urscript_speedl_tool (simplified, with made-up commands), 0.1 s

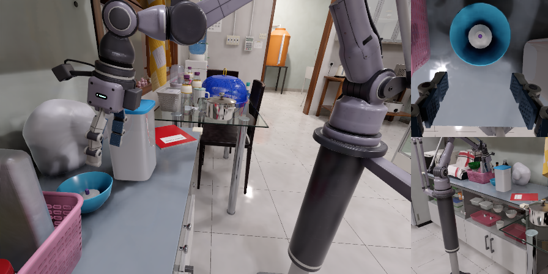R -191 190 359, -24 97 1, 5 0 100, 75. Camera 342, 2 39 92, 100 -6 0

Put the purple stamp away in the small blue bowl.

halt
